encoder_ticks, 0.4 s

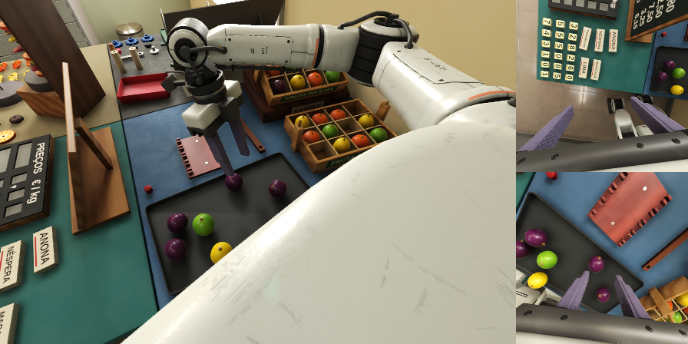R joints 78 45 -80 94 -91 105 31, 432 -257 91, -24 -9 -97, 32 -95 1, 58. L joints 128 58 -104 117 117 -98 59, 364 249 280, 0 0 -100, 0 -100 0, 128. Torso joints 353. Base. Head -42 52. Camera 126 -50 515, 46 -41 -79, -67 -74 0
2941,2559,1132,3119,1015,3240,2400,58,3510,2704,870,3380,3376,933,2719,128,353,0,0,2048,1571,2640

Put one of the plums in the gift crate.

2913,2530,1120,3115,996,3212,2408,58,3510,2705,870,3380,3376,933,2719,128,353,0,0,2048,1572,2640
